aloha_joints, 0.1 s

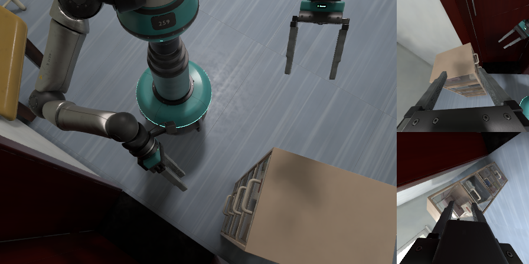R joints 46 42 -45 117 -131 71 -40, 490 -68 857, 58 41 -70, -78 5 -62, 43. L joints 24 76 25 132 -89 84 1, 372 264 1092, 77 -30 -56, -53 -79 -31, 80. Torso joints 126. Camera 597 -54 1671, -27 8 -96, 28 96 0
[0.416, 1.323, 0.434, 2.311, -1.552, 1.464, 0.013, 1.00, 0.794, 0.730, -0.777, 2.041, -2.282, 1.232, -0.692, 0.53, 0.126]

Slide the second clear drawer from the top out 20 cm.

[0.415, 1.321, 0.435, 2.310, -1.551, 1.465, 0.012, 1.00, 0.805, 0.638, -0.894, 1.967, -2.393, 1.209, -0.792, 0.44, 0.126]
